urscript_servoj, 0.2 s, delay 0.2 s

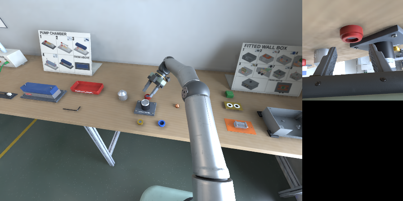R joints -8 65 18 44 25 97 59, 607 286 43, -55 50 -67, -67 -74 0, 57. Torso joints 431. Base. Head 10 46. Camera 12 163 594, 69 12 -72, 17 -99 0
servoj([-0.1351, 1.1273, 0.3132, 0.7691, 0.4356, 1.7016, 1.0337])
rq_move(124)
set_torso([0.431])
set_base([0.000, 0.000, 0.0000])
set_head([0.1682, 0.7976])

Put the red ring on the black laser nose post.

servoj([-0.1354, 1.1553, 0.3077, 0.7861, 0.4296, 1.6664, 1.0069])
